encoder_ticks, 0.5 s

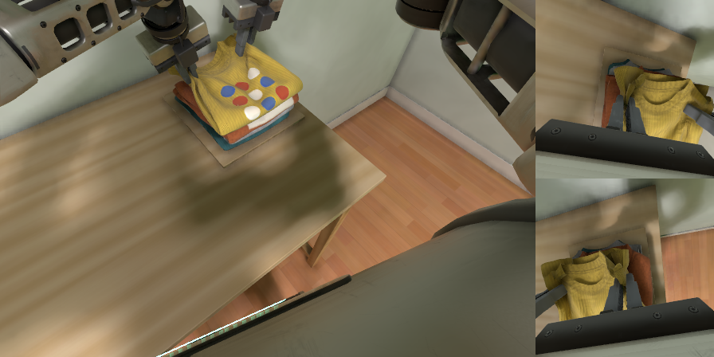R joints 88 23 -97 44 -76 68 0, 647 -185 911, 20 24 -95, 34 -93 -16, 7. L joints 84 -5 -87 46 -107 73 69, 602 -52 909, 30 -9 -95, 26 -95 17, 7. Torso joints 398. Base. Head -22 58. Camera 104 -26 1256, 49 -20 -85, -38 -93 0
3052,2308,944,2550,1179,2820,2049,7,3000,1993,1057,2572,825,2881,2832,7,398,0,0,2048,1797,2707

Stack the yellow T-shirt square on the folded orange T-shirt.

3041,2273,950,2479,1192,2839,2013,5,2993,1968,1064,2506,838,2872,2790,4,398,0,0,2048,1799,2707
